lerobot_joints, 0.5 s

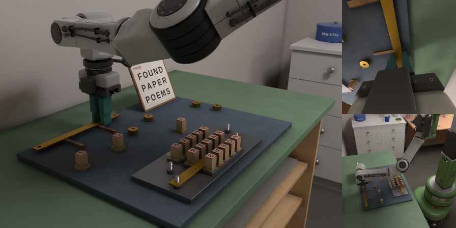R joints -38 55 73 62 -52 -86 -101, 895 18 32, 1 -1 -100, 99 -14 1, 19. Torso joints 503. Base. Camera 335 718 385, 43 -83 -36, -89 -46 0
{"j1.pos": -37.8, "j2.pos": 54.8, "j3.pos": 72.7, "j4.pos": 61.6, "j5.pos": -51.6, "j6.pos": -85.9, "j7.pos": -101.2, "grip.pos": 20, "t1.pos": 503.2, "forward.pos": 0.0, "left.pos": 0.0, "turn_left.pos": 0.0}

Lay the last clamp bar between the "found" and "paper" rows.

{"j1.pos": -47.7, "j2.pos": 53.2, "j3.pos": 77.9, "j4.pos": 81.5, "j5.pos": -51.9, "j6.pos": -93.7, "j7.pos": -110.1, "grip.pos": 0, "t1.pos": 503.0, "forward.pos": 0.0, "left.pos": 0.1, "turn_left.pos": 0.0}
